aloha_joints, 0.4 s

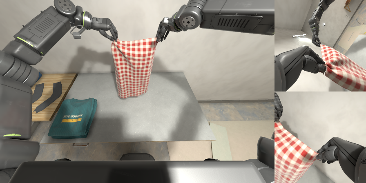R joints 129 37 -121 94 83 -37 61, 635 -107 1383, 24 26 -93, 95 15 29, 0, tips 13 38 105, 18 44 106, 2 39 105, -10 38 102, -23 40 92. L joints 95 37 -76 62 138 -66 -78, 635 115 1384, 31 -43 -85, 10 90 -43, 0, tips 13 -31 105, 18 -42 105, 5 -41 106, -11 -38 102, -23 -40 91. Torso joints 928. Base. Head 0 52. Camera 131 0 1591, 61 0 -79, 0 -100 0
[1.654, 0.643, -1.327, 1.085, 2.406, -1.153, -1.356, 0.00, 0.013, -0.031, 0.105, 0.018, -0.042, 0.105, 0.005, -0.041, 0.106, -0.011, -0.038, 0.102, -0.023, -0.040, 0.091, 2.244, 0.649, -2.109, 1.645, 1.454, -0.642, 1.060, 0.00, 0.013, 0.038, 0.105, 0.018, 0.044, 0.106, 0.002, 0.039, 0.105, -0.010, 0.038, 0.102, -0.023, 0.040, 0.092, 0.928, 0.000, 0.000, 0.000, 0.000, 0.906]

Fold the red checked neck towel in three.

[1.663, 0.502, -1.308, 0.812, 2.380, -1.191, -1.487, 0.00, 0.017, -0.067, 0.085, 0.016, -0.021, 0.094, 0.004, -0.030, 0.100, -0.011, -0.039, 0.102, -0.023, -0.040, 0.091, 2.158, 0.545, -2.089, 1.403, 1.591, -0.609, 0.875, 0.00, 0.017, 0.074, 0.085, 0.015, 0.021, 0.095, 0.005, 0.030, 0.100, -0.010, 0.039, 0.102, -0.023, 0.040, 0.092, 0.926, 0.000, 0.000, 0.000, -0.001, 0.906]
